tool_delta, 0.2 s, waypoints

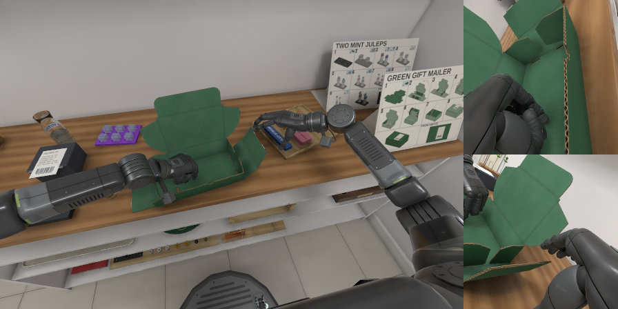R 131 466 469, -46 88 12, -80 -47 37, 96, tips 15 -12 123, 21 105 125, 4 106 125, -12 106 121, -28 104 102. L -137 569 366, 6 98 17, -73 16 -67, 0, tips 21 -44 80, 16 -54 126, 6 -44 75, -10 -40 66, -22 -39 60. Base. Head -12 48. Camera 1385, 1 77 64, 100 -1 0

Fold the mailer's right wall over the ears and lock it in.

R499500500500501498494t500510502i500495501m500495500r500494500l500497502 L501504512498500500500t500501501i496491502m500500500r500500500l500500500 B500500500
